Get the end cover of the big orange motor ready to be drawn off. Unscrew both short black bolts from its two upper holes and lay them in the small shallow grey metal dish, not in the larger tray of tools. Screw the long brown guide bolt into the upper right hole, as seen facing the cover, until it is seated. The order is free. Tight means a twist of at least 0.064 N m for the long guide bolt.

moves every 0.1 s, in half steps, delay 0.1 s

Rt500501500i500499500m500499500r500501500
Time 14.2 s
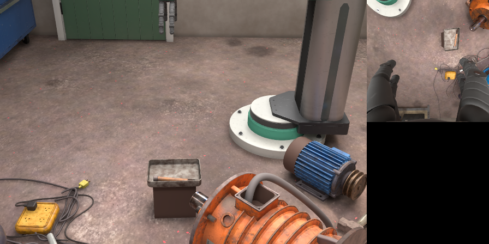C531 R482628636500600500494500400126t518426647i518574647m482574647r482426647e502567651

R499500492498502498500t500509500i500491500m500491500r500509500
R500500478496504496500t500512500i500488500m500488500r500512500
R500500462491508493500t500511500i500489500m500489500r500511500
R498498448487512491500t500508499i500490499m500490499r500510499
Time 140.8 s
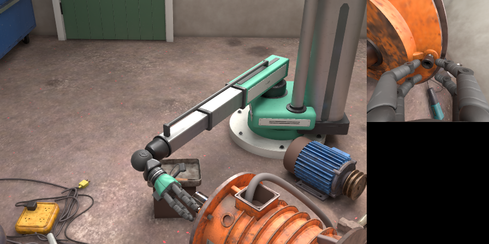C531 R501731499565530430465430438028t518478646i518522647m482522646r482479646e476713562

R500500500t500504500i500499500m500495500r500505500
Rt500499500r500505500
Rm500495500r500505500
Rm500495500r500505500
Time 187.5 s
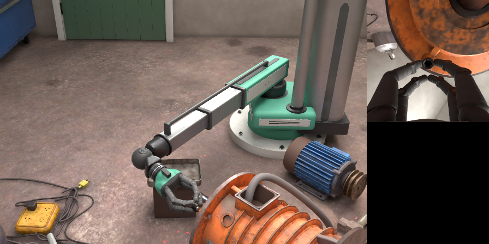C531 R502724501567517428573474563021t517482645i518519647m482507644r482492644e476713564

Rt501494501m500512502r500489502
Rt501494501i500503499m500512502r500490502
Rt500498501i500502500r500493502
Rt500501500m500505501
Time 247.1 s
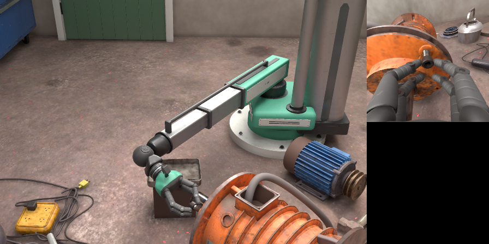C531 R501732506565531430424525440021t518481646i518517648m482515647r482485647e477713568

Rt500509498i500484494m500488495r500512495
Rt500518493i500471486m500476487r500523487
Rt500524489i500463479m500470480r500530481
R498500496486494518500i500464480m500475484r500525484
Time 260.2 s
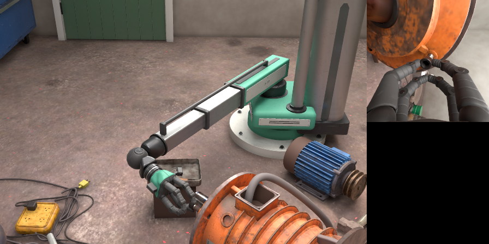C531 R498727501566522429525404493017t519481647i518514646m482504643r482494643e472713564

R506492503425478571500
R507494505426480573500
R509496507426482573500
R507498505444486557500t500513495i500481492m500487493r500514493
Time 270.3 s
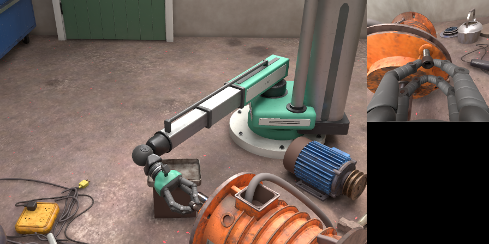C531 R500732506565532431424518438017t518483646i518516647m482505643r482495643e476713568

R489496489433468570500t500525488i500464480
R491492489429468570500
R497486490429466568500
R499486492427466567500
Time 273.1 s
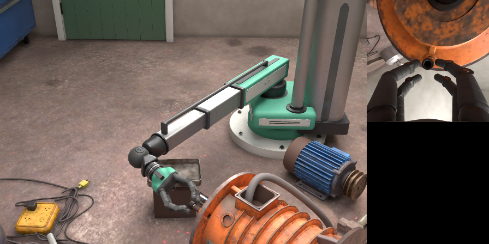C531 R499725502567519428565437544029t518478647i518522647m482521646r482478646e473713565

R494512497575522431500
R494514499575522431500
R496516500573524433500
R498516504573526433500
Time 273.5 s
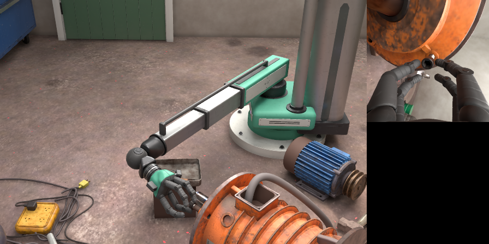C531 R497728501567524429523403489029t518478647i518522647m482522646r482478646e472713564

R503514508573528433500
R503512510573528433500
R505510509573530431500
R507508511571532432500
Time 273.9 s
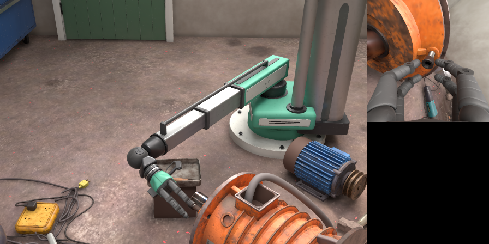C531 R497731503565529430469426440029t518478647i518522647m482522646r482478646e473713565

R509506511571532432500
R511504511569532432500
R511500513569532430500
R509498509552524446500t500505500i500495500m500496500r500504500
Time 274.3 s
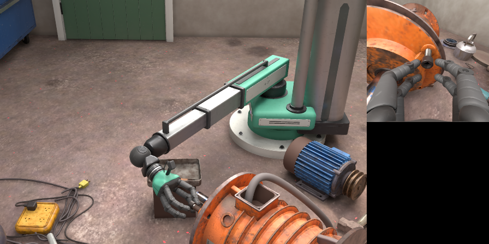C531 R499732505565531431429491430029t518478647i518522647m482522646r482478646e475713567

R504500504525512473500
Rt500505500i500495500m500496500r500504500
Rt501500500i500495500m500496500r500504500
Ri500500499m500496501r500504501
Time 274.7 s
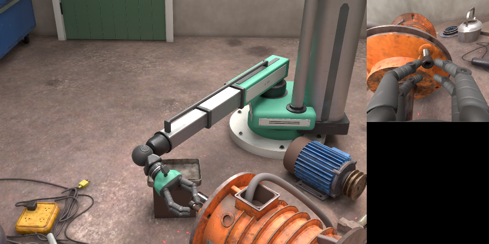C531 R500732506565531431424526441022t518481647i518519647m482518646r482481646e476713568

Rm500496500r500504500
Ri500500499m500495500r500505500
Rt499501500m500497500r500503500
Rt499510497i500487496m500488495r500512495
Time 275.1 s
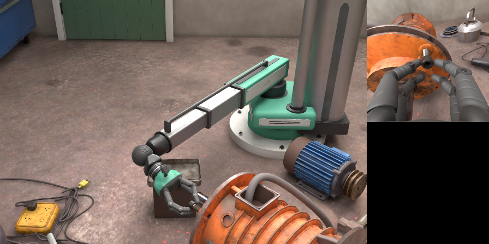C531 R500732506565531431424526440023t519480647i518519646m482514647r482486647e476713568

Rt499515494i500479492m500481491r500519491
R496500498484492516500t500512495i500483494m500487493r500513493
R491500493457480545500t500512496i500483494m500491496r500509496
R489500489439472565500t500512496i500482494m500491496r500509496
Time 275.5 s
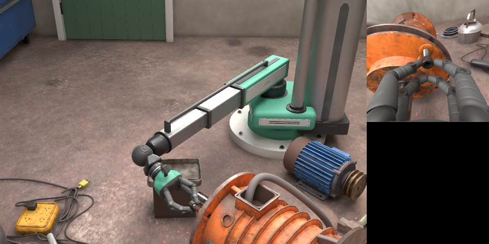C531 R500732506565531431424519437018t518483646i518517646m482506643r482494643e476713568

R489498489433468570500i500484494
R490494487431468568500t500513494i500481492m500488494r500512494
R495490489429468568500t500516493i500477490m500485492r500515492
R497488490427468569500t500519491i500475488m500482490r500518490
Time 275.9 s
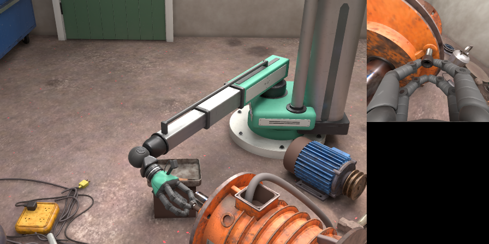C531 R497732504565531430448451430017t519483647i518516646m482506643r482494643e473713566

R499488492427470569500t499522490i500472486m500479488r500521488
R502486496427470569500t499524488i500469484m500476486r500524486
R504486498427472569500t499525487i500468483m500475484r500525484
R506488499427474569500
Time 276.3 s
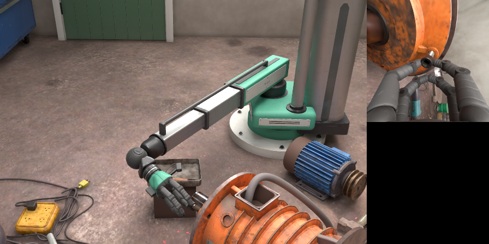C531 R496729501566526429499406465016t519483647i518516645m482505643r482495643e472713564

R508488503425474571500
R511490505425476571500
R511492507425478571500
R513494509428480572500
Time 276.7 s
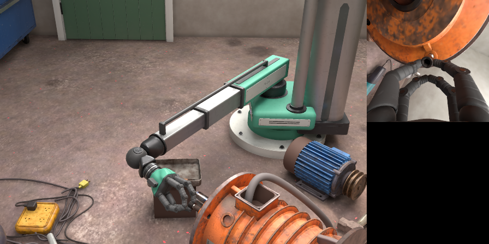C531 R497725501567520428549416522016t518484646i518516645m482505643r482495643e472713565

R513496509428480572500
R511500507444486557500t500512495i500483493m500487493r500513493
R506502503473494529500t500499500i500499500m500499500r500501500
Rt500498500i500501500m500501500r500499500
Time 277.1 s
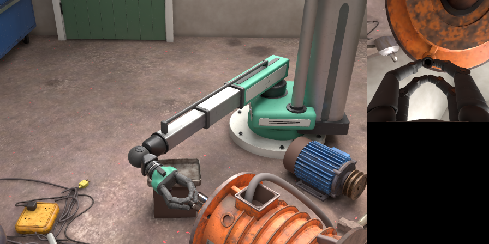C531 R499723503567517428573469561016t518485646i518516645m482505643r482495643e474713567

Rt500497500i500502500m500502500r500498500
Rt500496500i500502499m500503499r500497499
Rt500495501i500504500m500510501r500491501
Rt500497500i500505500m500512502r500489502
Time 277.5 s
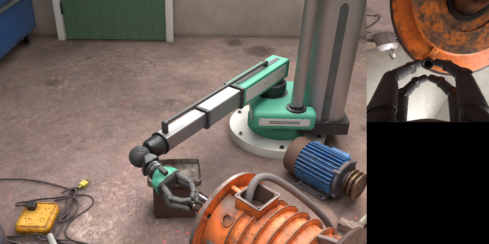C531 R500724503567517428574474563022t518481646i518519646m482508643r482492643e474713567

Rt500499501i500505501m500511503r500489503
R498502498516504484500i500501501m500507502r500492502
R493504495547512454500i500499501m500504501
R491508491567518436500
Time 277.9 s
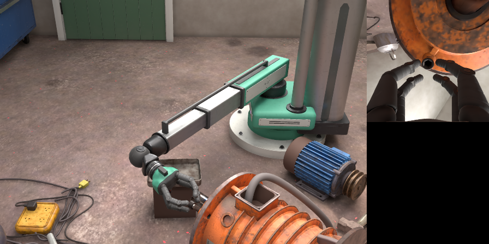C531 R499724503567517428573467560030t518478647i518524646m482519646r482481646e474713567

R489510491571520432500
R491510495573520431500t500499500
R494514499575522431500
R496514500575524433500
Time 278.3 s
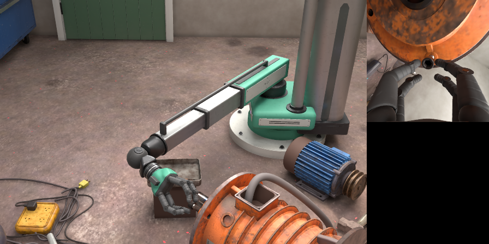C531 R497726501567521428547414518028t518478647i518522647m482521646r482479646e472713565

R496514500573524433500
R498514504573526431500
R501516508573528431500
R503514510573528433500
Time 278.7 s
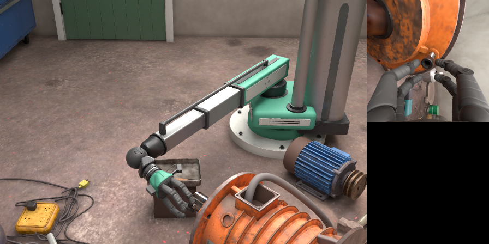C531 R497729502566526429496408462029t518478647i518522647m482521646r482479646e472713565

R505510509573530431500
R507508511571532432500
R509506511571532432500
R511504511569532430500
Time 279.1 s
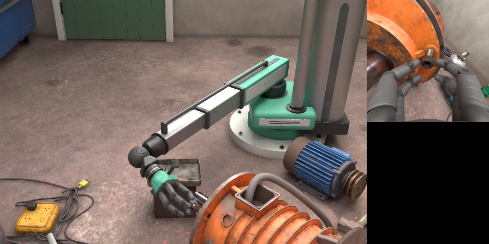C531 R498732504565531430445455429029t518478647i518522647m482521646r482479646e474713566

R511500511567532430500
R509500509552524446500
R505500506525512473500
hold
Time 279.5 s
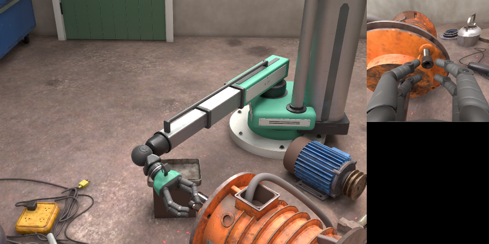C531 R500732506565531431424521439029t518478647i518522647m482521646r482479646e476713568

R500498500500500500500
hold
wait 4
Rt500506500i500495500m500496501r500504501
hold
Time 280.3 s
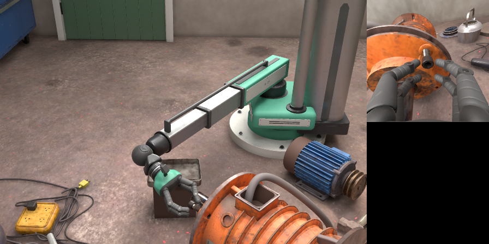C531 R500732507565531430424525440029t518478647i518522647m482521646r482479646e476713569

Rt500506500i500495500m500496500r500504500
Rt500501500i500495500m500494500r500506500
Ri500499500m500494500r500506500
hold
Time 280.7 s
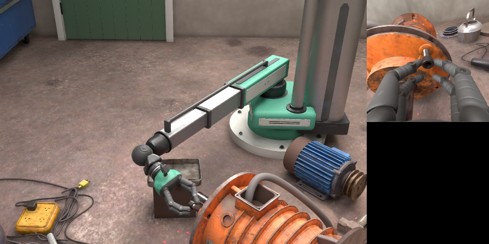C531 R500732507565531430424525440020t518482647i518518647m482516647r482484647e476713569

Rt500503499i500497499m500498499r500502499
Rt500513495i500484494m500487494r500513494
Rt500522490i500471486m500475486r500525486
Rt500527487i500464480m500469481r500530481
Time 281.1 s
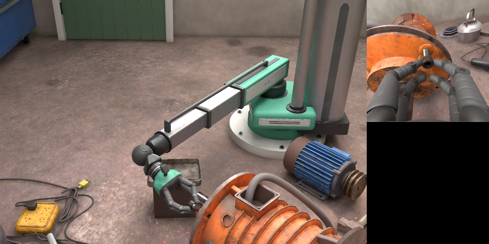C531 R500732507565531430424525440018t518483647i518517647m482508644r482493644e476713569

R496500496486492516500t500525487m500475484r500524484
R491500491459480545500m500476485r500524485
R489500487439472565500
R489496487431468570500t500525488
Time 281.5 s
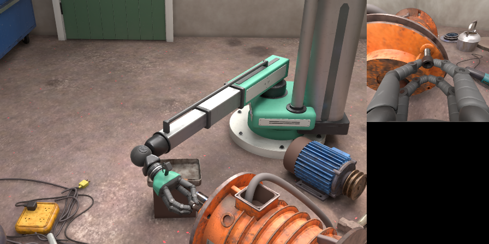C531 R499732506565531431428496431016t519484646i518515646m482505643r482495643e475713568

R490494487429466570500
R493492489429468570500
R497490490429470568500t499527486i500468483
R499490492429470568500
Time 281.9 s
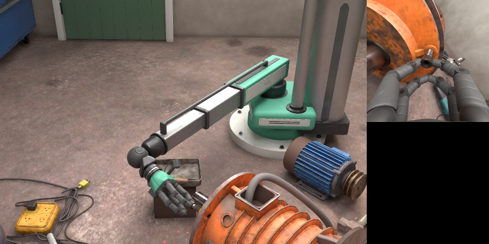C531 R496731503565529429465429439016t520482647i518514644m482505643r482495643e473713566

R501490494427470571500i500469485
R504490496427472571500
R506490497427474571500
R508490499425474571500
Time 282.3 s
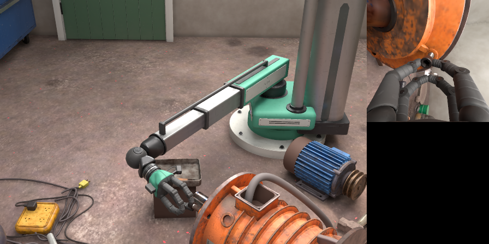C531 R496727502566523428519403486016t520482647i518514644m482505643r482495643e472713565

R508492501428476572500
R510492503428478572500
R511494505428480572500
R513496507428482572500t499527486i501468484
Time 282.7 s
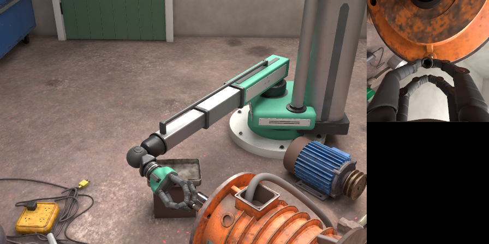C531 R498724502567519429562434541016t519483647i518515645m482505643r482495643e472713565

R511498505442486557500t499514494i501482493m500487493r500513493
R506502501473494527500t500499500i500499499m500499500r500501500
R504502500493500507500t500498500i500500499m500501500r500499500
R502502498t500496500i500501499m500502500r500498500
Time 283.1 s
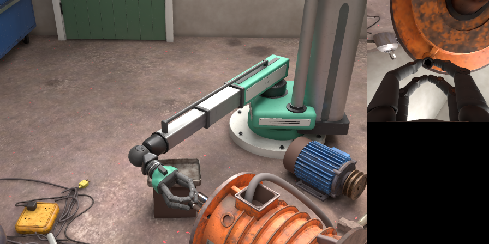C531 R499723504567517428574473562018t519483646i518517646m482506643r482494643e474713567

Rt500496501i500502500m500503500r500497500
Rt500495500i500504500m500509501r500491501
Rt500497500i500505501m500511502r500489502
Ri500506501m500511503r500489503
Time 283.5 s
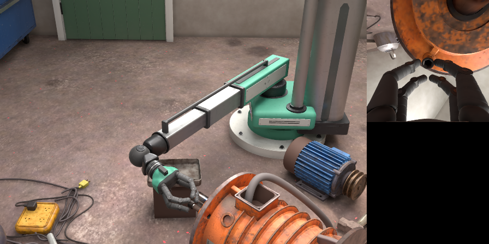C531 R499723503567518428574474562027t519478647i518521646m482511644r482488644e474713567

Ri500502501m500508502r500492502
Ri500499500
R498502498516504484500
R493506495545510455500
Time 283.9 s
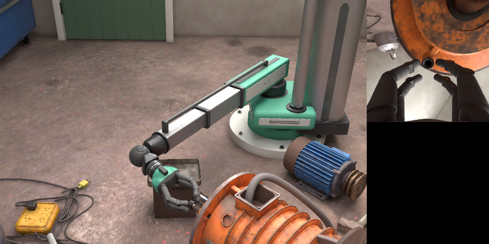C531 R499723503567518428574472561030t519477647i518523647m482521646r482479646e474713567

R491508493565516436500m500501500
R489510493573520429500
R491512495573522431500
R494516497573522431500
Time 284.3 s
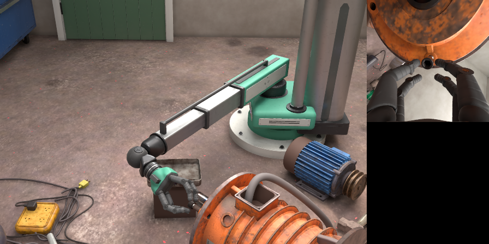C531 R497725502567521429552418525029t519477647i518522646m482522646r482479646e472713565

R496516498575524431500
R496516500575524433500
R498512504573526433500
R501512506573528433500
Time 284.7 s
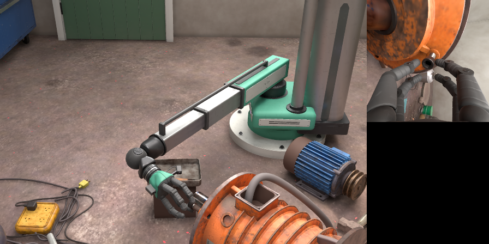C531 R496729502566526430503405468029t519477647i518522646m482522646r482479646e472713564

R503512510573528433500
R505510509573530433500
R507508511571530432500
R510506513569532432500
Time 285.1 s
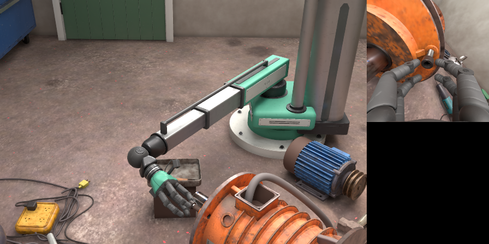C531 R497731504565530430451447431029t519477647i518522646m482522646r482479646e473713566

R510506513569532430500
R511500511569532430500
R509498507552524446500t499505500i500495500m500496500r500504500
R504498504525512475500
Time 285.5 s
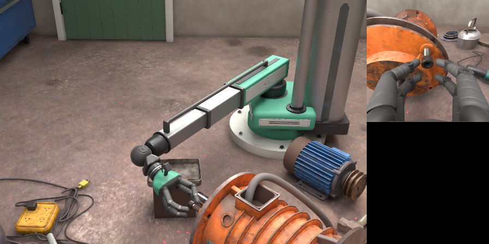C531 R500732506565531431424517437029t519477647i518522646m482522646r482479646e475713568

Rt500505500m500496500
R500500500t500500499i500495500m500496500r500504500
Ri500495500m500496500r500504500
Ri500499500m500496500
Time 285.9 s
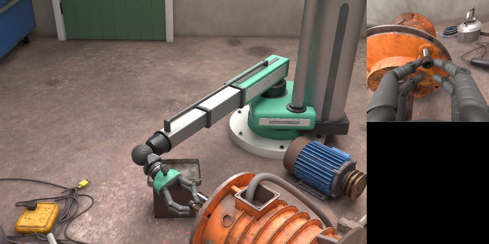C531 R500732507565532431424525440021t518481647i518518647m482517646r482483646e476713569

Ri500501499m500496500r500504500
Rt500499500m500496500r500504500
Ri500501500m500496501
Rt500504499i500492498m500494498r500505498
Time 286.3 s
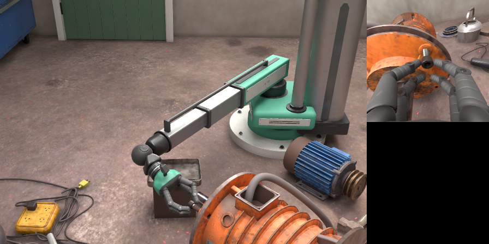C531 R500732507565532431424525440023t518480646i518518646m482513646r482488646e476713569

Rt500514496i500479492m500482491r500517492
Rt500522490i500467483m500471482r500528483
Rt500523489i500466481m500473482r500527483
Rt500523489i500466481m500474484r500526484
R498500498484492516500
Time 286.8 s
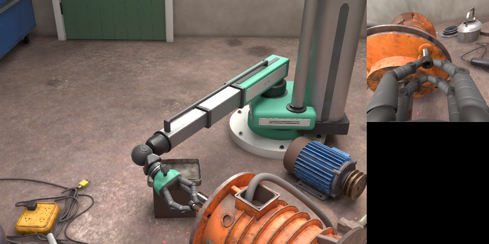C531 R500732507565532431424525440016t518483645i518515646m482505643r482495643e476713569

R491500493457480543500
R489500489439470563500t500522490
R489496489431468570500
R491494489429468570500
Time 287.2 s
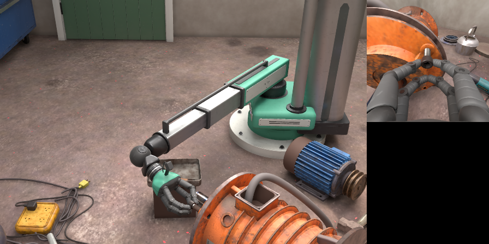C531 R498732505565531431431486429016t519482646i518514645m482505643r482495643e474713567

R495492491429468570500
R497490492429468570500t499525488i500468483
R499490492429470570500
R501490494427470569500i501469485
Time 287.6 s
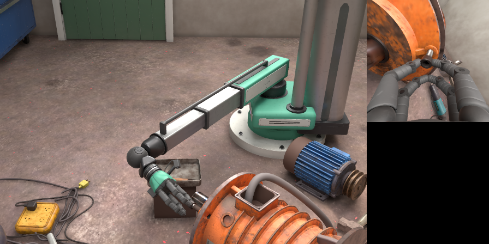C531 R496730503565528429471423443016t520481646i518514644m482505643r482495643e472713565

R504490496427470569500
R506490497425472571500
R506492499425476571500
R508492501425478571500
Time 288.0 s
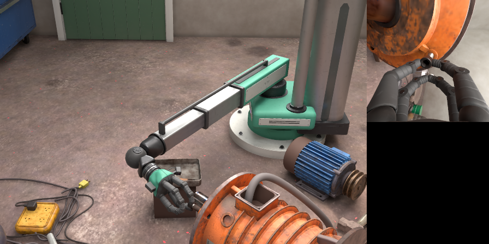C531 R496726502566523429526404493016t519481646i518513644m482505643r482495643e471713565

R508494503427478571500
R511496505427480571500i501468484
R513496507426482573500i501467483
R511498505444486557500t500512495i501482493m500486493r500514493
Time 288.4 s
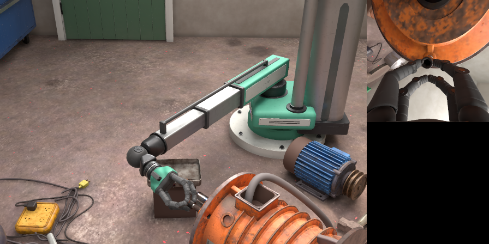C531 R498724503567518428566441547016t519483646i518515646m482505643r482495643e472713566

R506500501473494529500t500499500i500499500m500499500r500501500
R502502498t500498500i500500499m500501500r500499500
Rt500496501i500501500m500502500r500498500
Rt500496500i500502499m500503499r500497499
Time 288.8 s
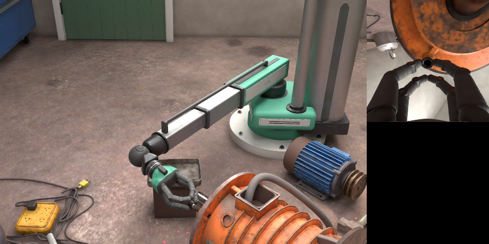C531 R499723504567517428573474563020t519482646i518518646m482506644r482493644e474713567

Rt500496501i500503500m500509501r500491501
Rt500499500i500503500m500512502r500489502
Ri500504500m500511502r500489502
R498502498516504484500t499500500i500502500m500508502r500492502
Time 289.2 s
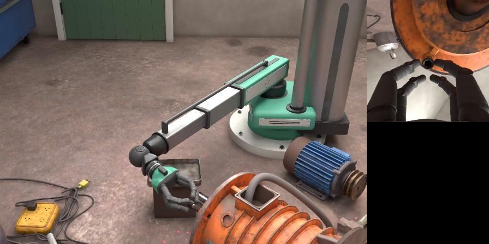C531 R499724503567517428574474562027t519478646i518521646m482513644r482486644e474713567

R493504495545512455500m500505501
R491508493565516436500i500499500m500503501
R491510493573518431500
R491512495575520431500
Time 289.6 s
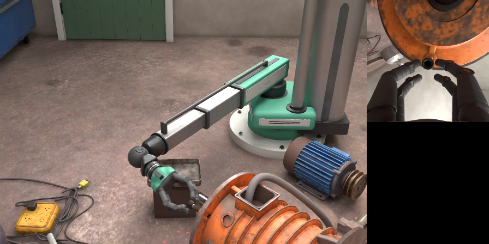C531 R498725502567519428565438544029t518478646i518523646m482521646r482479646e473713566

R492514497575522431500
R494514499575524433500
R496514500575526433500
R498514504575526433500
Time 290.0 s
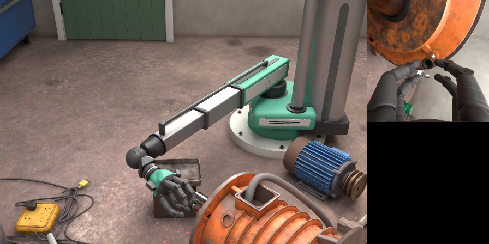C531 R496728502566524429523403489028t518478646i518522646m482522646r482479646e471713565

R503514508573528433500
R503512510573528433500
R505510509573530431500
R507508511571532432500
